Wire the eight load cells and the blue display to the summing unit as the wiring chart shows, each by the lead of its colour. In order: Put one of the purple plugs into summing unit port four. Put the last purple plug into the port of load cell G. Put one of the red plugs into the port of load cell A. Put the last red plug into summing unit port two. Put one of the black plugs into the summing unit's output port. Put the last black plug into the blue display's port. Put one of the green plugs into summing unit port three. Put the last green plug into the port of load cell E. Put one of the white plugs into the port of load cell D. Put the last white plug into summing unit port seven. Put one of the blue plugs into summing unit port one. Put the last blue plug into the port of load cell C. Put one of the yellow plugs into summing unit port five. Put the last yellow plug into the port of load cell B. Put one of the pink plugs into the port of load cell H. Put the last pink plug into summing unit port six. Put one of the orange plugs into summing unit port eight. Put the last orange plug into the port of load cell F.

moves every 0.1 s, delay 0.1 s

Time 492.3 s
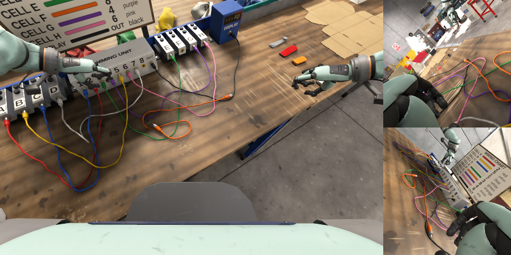C563 R579597328472596509409470528014t514521590i514558591m505536562e632557251 L433599335524597508410526465014t514479591i514442592m505463562e369547262 E500557

L541517471496485509500
L541516471495485507500
L541516471495484507500
L540516473495484507500
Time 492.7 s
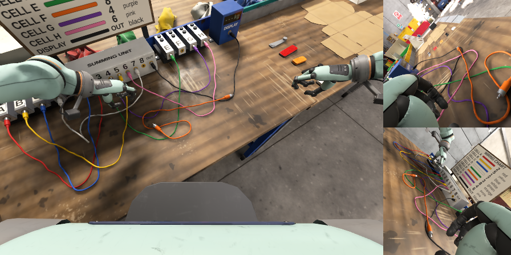C563 R579597329472596509409470528014t514521590i514558591m505536562e632557251 L450607323510599506418511444014t514479591i514442592m505463562e370544267 E500557

L532513479497486506500
L523509484498489504500
L513504490498493502500
hold
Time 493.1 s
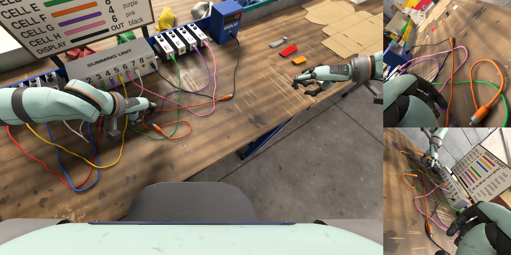C563 R579597329472596509409470528014t514521590i514558591m505536562e632557251 L464614314500600501430501429014t514479591i514442592m505463562e377556277 E500557

L500499499
hold
hold
hold
hold
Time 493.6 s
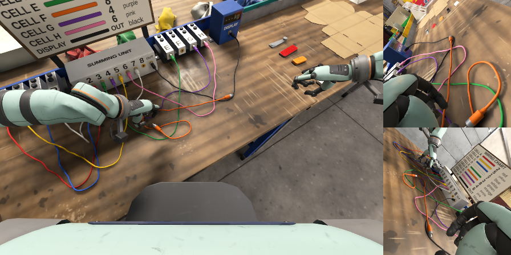C563 R579597329472596509409470528014t514521590i514558591m505536562e632557251 L465614313500600500432500427014t514479591i514442592m505463562e378557278 E500557

L499499500
hold
hold
L505508498500499500500
L510518497500498500500
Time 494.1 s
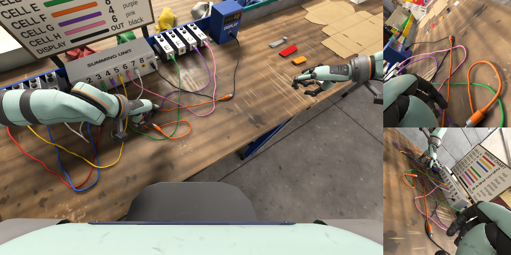C563 R579597329472596509409470528014t514521590i514558591m505536562e632557251 L465615313500600500432500427014t514479591i514442592m505463562e378557278 E500557

L513524497500497500500
L514525497500496500500
L509522498501497500500
L504517499
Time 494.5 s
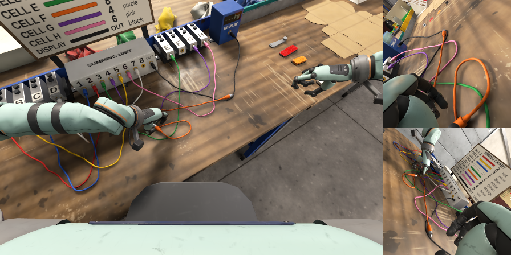C563 R579597329472596509409470528014t514521590i514558591m505536562e632557251 L471625312500600499435499424014t514479591i514442592m505463562e383568281 E500557

L500514499
L497512500
L495507502
L495502503
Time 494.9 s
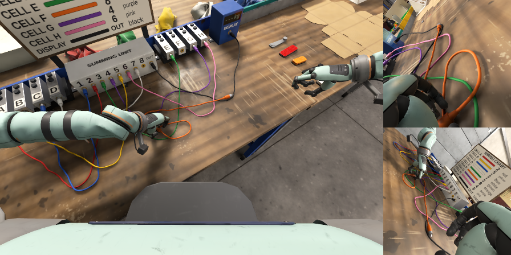C563 R579597329472596509409470528014t514521590i514558591m505536562e632557251 L471632313500600500436500423014t514479591i514442592m505463562e384573280 E500557

L496500502
hold
hold
Lt500498500i500503500
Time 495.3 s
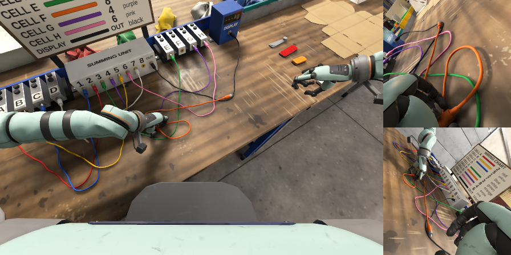C563 R579597329472596509409470528014t514521590i514558591m505536562e632557251 L470632314500600500436500423014t514479591i514442592m505463562e384573279 E500557

Lt501496500i501505500
hold
Lt501496500i501505500
Li500505500
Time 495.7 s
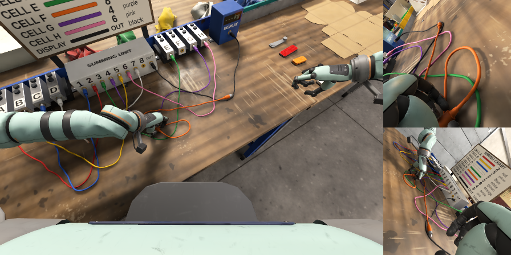C563 R579597329472596509409470528014t514521590i514558591m505536562e632557251 L470632314500600500436500423009t515476591i515446592m505463562e384573279 E500557

Li500505500
Lt500498500i501505500
Lt500502500i501505500
Lt500497498i501505498
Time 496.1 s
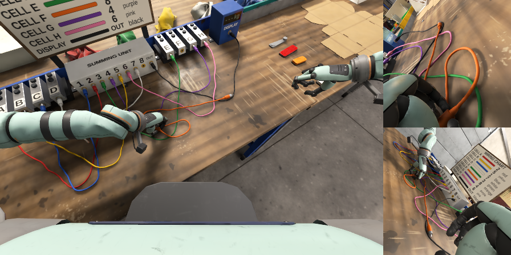C563 R579597329472596509409470528014t514521590i514558591m505536562e632557251 L470632314500600500436500423005t515474591i515451592m505463562e384573279 E500557

Lt501487493i502512492m500500498
Lt502479488i504517487m500500497
Lt503478488i504518487
Lt503480489m500500497
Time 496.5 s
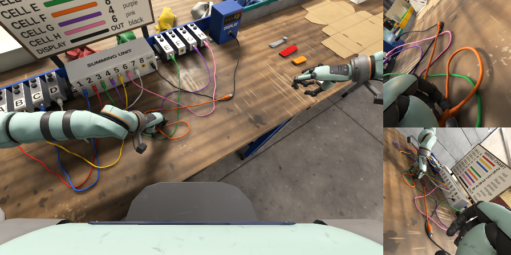C563 R579597329472596509409470528014t514521590i514558591m505536562e632557251 L470632314500600500436500423002t514473589i516453591m505463560e384573279 E500557

Lm500500497
hold
Lt503480488i504519487m500500497
hold
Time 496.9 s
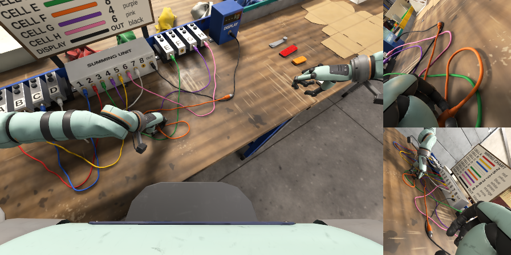C563 R579597329472596509409470528014t514521590i514558591m505536562e632557251 L470632314500600500436500423002t514472590i515453591m505463557e384573279 E500557

L499497500
L499488499t503480488m500500498
L500478499
L500472499e498480507
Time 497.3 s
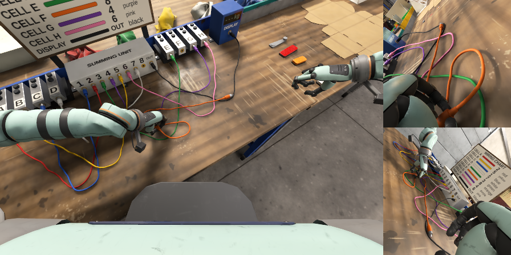C563 R579597329472596509409470528014t514521590i514558591m505536562e632557251 L470629314500600500436500423001t514472590i516452592m505463555e383572280 E500557

L499473499i504520486m500499498
L500483499
hold
L499498499
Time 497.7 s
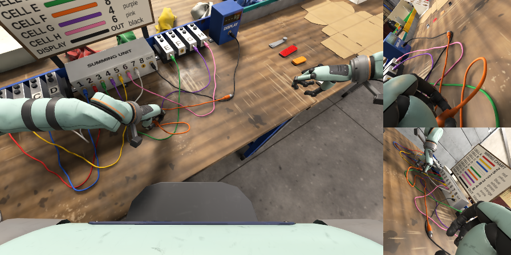C563 R579597329472596509409470528014t514521590i514558591m505536562e632557251 L470621314500600500436500423002t514472590i516453592m505462553e382565282 E500557

L499498499
L499498501
L498496512499502500500
L496495526498506501500
L494493539498509502500
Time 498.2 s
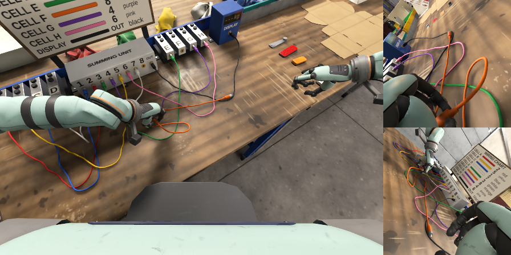C563 R579597329472596509409470528014t514521590i514558591m505536562e632557251 L469620316500600500435499424002t514472590i516453592m505462552e383563283 E500557

L492491549498511502500
L492490554498512502500
L492489554498513502500
L491490553499512503500
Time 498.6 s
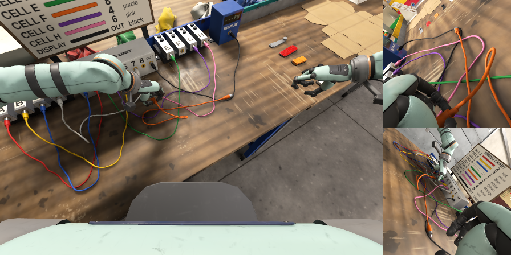C563 R579597329472596509409470528014t514521590i514558591m505536562e632557251 L466617336496600496424494436002t514472590i516453592m505462552e387556289 E500557

L491493550499511503500
L491501538500508501500
L491509524
L493508510501501501500
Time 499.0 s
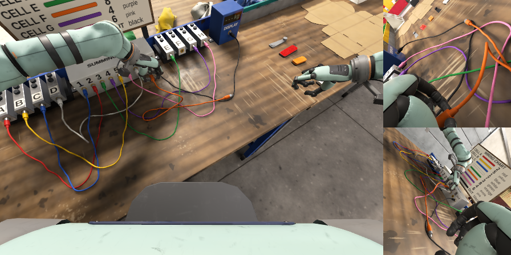C563 R579597328472596509409470528014t514521590i514558591m505536562e632557250 L463615358492600494414490449002t514472590i516453592m505462552e396556297 E500557

L496503501
hold
hold
L494503508497498498500
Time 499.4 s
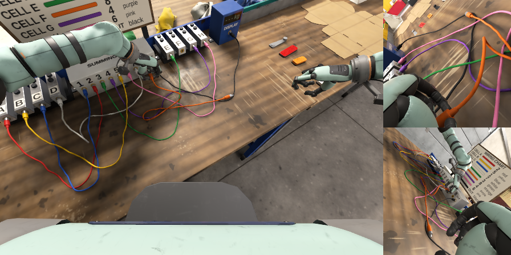C563 R579597328472596509409470528014t514521590i514558591m505536562e632557250 L461618361492600495414490450002t514472590i516453592m505462552e398557298 E500557

L489507518494497496500
L487509521494497496500
L487508519495497497500
L489504515
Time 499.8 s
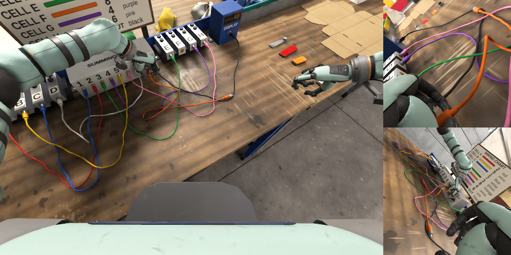C563 R579597328472596509409470528014t514521590i514558591m505536562e632557250 L458621367496599487415490448002t514472590i516453592m505462552e403561300 E500557

L492500511
L494498508500500500500
L494498507
L493498508
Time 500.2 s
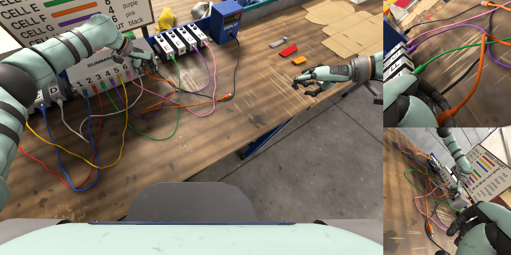C563 R579597328472596509409470528014t514521590i514558591m505536562e632557250 L454622373498599484416490447002t514472590i516453592m505462552e408563302 E500557

L493499510
L494499508
hold
hold
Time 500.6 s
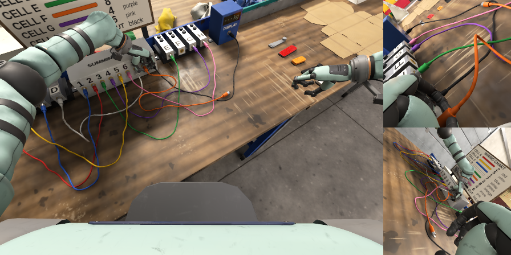C563 R579597329472595509409470528014t514521590i514558591m505536562e631558252 L452622376498599485416490447002t516472590i516453592m505462552e411563305 E500557

hold
L495500504500499500500
hold
hold
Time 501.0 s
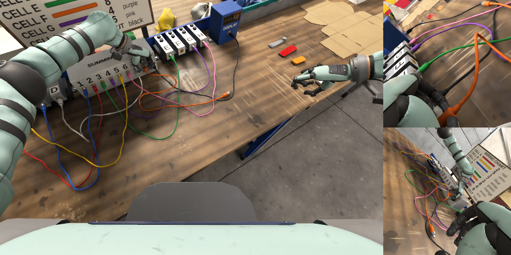C563 R579597329472595509409470528014t514521590i514558591m505536562e631558252 L452622376498599485416490447002t517472590i516453592m505462552e411564305 E500557

hold
hold
hold
hold
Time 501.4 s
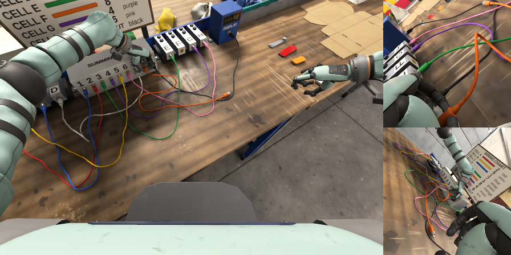C563 R579597329472595509409470528014t514521590i514558591m505536562e631558252 L452622376498599485416491447002t517472590i516453592m505462552e411564305 E500557

hold
hold
hold
hold
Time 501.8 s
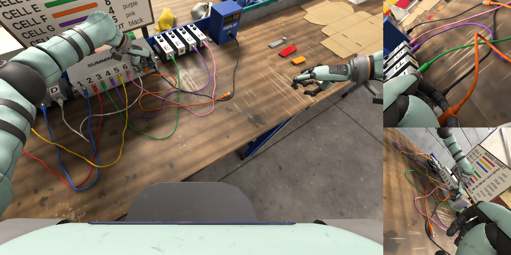C563 R579597329472595509409470528014t514521590i514558591m505536562e631558252 L452622376498599485416491447002t517472590i516453592m505462552e411564305 E500557

hold
hold
hold
L496501501
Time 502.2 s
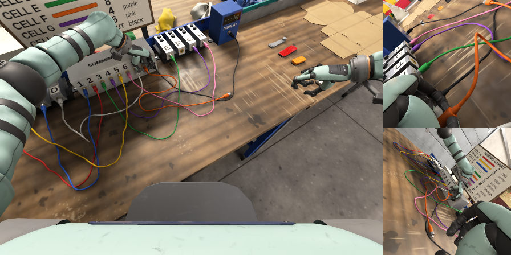C563 R579597329472595509409470528014t514521590i514558591m505536562e631558252 L452622376498599485416491447002t517472590i516453592m505462552e411564305 E500557

L497503499
L495502502
L493501506
L493500506
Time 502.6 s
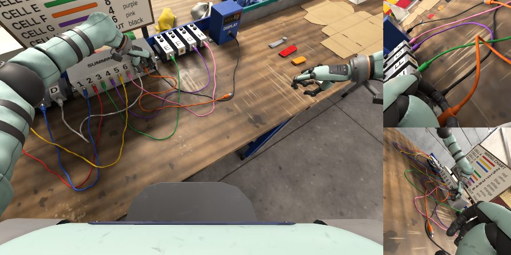C563 R579597329472595509409470528014t514521590i514558591m505536562e631558252 L453622376498599485416491447002t517472590i516453592m505462552e410564304 E500557

hold
hold
hold
hold
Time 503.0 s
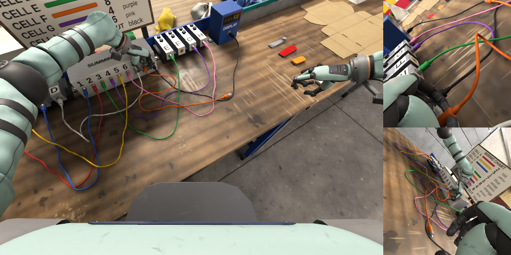C563 R579597329472595509409470528014t514521590i514558591m505536562e631558252 L452622377498599485416491447002t516472590i516453592m505462552e411564305 E500557

hold
hold
hold
hold
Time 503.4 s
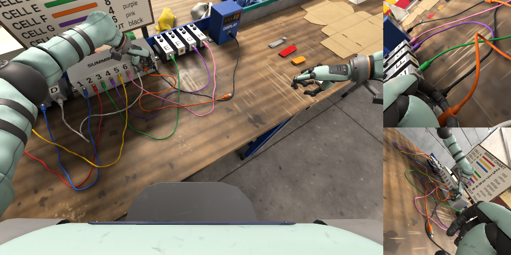C563 R579597329472595509409470528014t514521590i514558591m505536562e631558252 L452622377498599486416491447002t516472590i516453592m505462552e411564305 E500557

hold
hold
hold
L496501501
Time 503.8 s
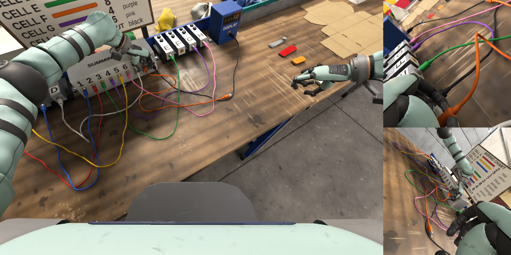C563 R579597329472595509409470528014t514521590i514558591m505536562e631558252 L452622377498599486416491447002t516472590i516453592m505462552e411564305 E500557

L497501499
L498502497
L499502496
hold
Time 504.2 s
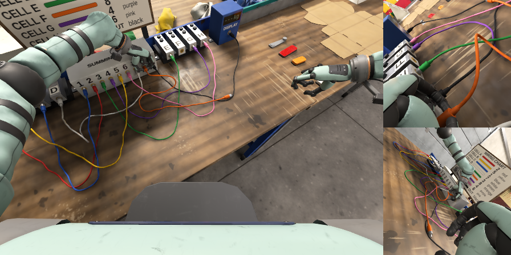C563 R579597329472595509409470528014t514521590i514558591m505536562e631557251 L452622376498599485416491447002t515472590i516453592m505462552e410564304 E500557

L499501497
hold
hold
Lt501489495i502511494
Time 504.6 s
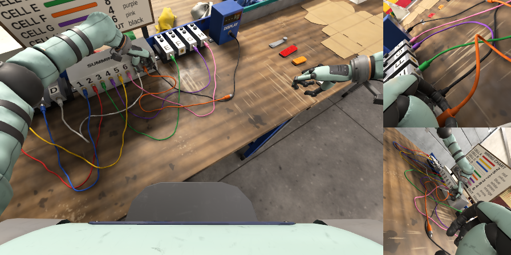C563 R579597328472596509409470528014t514521590i514558591m505536562e632557251 L453622375498599485416490446002t515472590i516453592m505462552e410563303 E500557

R497499500500501500500 L500499497t501500500i500501500
R487503504499507498500 L502489493t500501500i500499500
R476508508498514495500 L504477488502501500500i500501500
R464512512497521493500 L507469476508501498500i500501499e465482485
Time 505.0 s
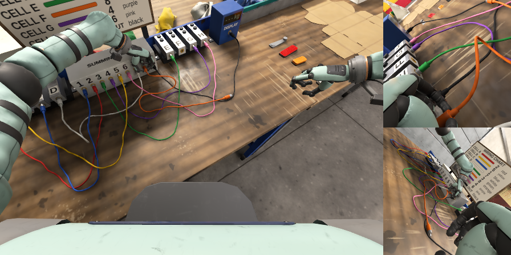C563 R577598329473596509410472532014t514521590i514558591m505536562e632557251 L453621374498599485416490446004t514473590i515451594m505462552e408562302 E500557

R455516516496526491500 L506468465514502496500t500503500i500495499m500501502
R450516518495528492500 L486472464513505493500t500508501i499490499m500501506
R448516520495529493500 L463476470509508490500t500507501m500501507
R449516522494529493500 L451481476506510489500t500504500m500501506
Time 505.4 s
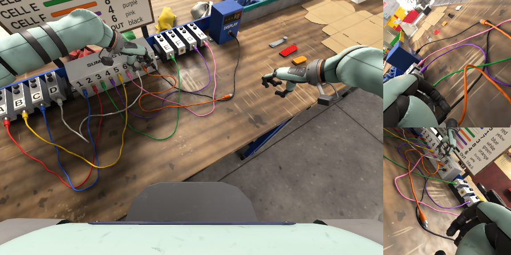C563 R560605336488599508424486564014t514521590i514558591m505536562e628556262 L453608363503600502414503449007t514475590i515448592m505463554e390555292 E500557

R453515522495528494500 L447484478504510489500m500500505
R463511517496522496500 L448484479503510490500
R474507511497516497500 L451483480503510490500
R487503504499509498500 L461486483503508491500
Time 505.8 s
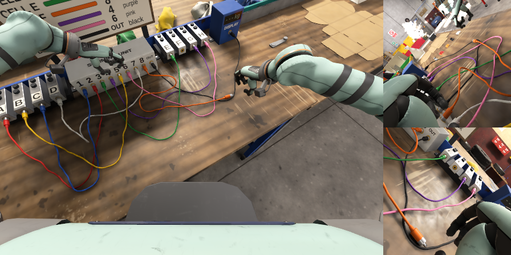C563 R542613345498600501454498589014t514521590i514558591m505536562e615567281 L432601353518598508409520463014t514479590i514442592m505464561e377556275 E500557

L473490487502506494500
L486494493e499506496
L496497497500501499500
hold
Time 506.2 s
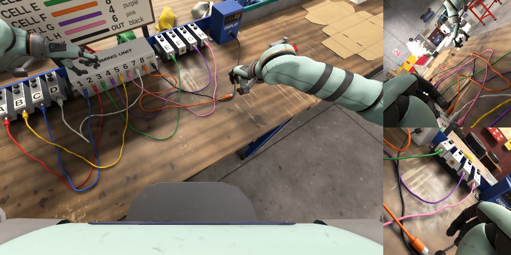C563 R538614346500600500461500592014t514521590i514558591m505536562e611569285 L420596349528595509409530472014t514479590i514442592m505464562e373557269 E500557

R500499500
hold
hold
R501499498
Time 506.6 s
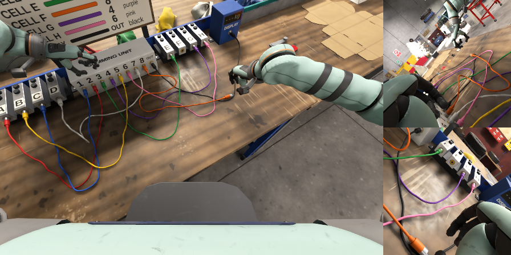C563 R538614346500600500461500592014t514521590i514558591m505536562e611569285 L419597348529595509409530472014t514479590i514442592m505464562e373558269 E500557

R502499498 L502499498
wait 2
L501498499
hold
R499503500
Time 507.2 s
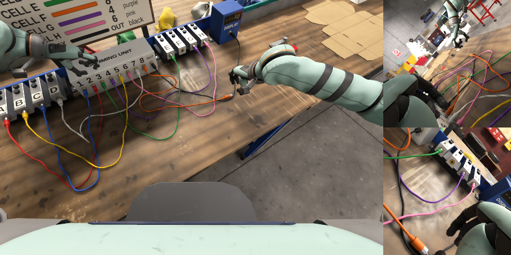C563 R538614346500600500461500592014t514521590i514558591m505536562e611569285 L420597348529595509409530472014t514479590i514442592m505464562e373558269 E500557

R495512502
R492520504
R490523504
R492521503500499500500
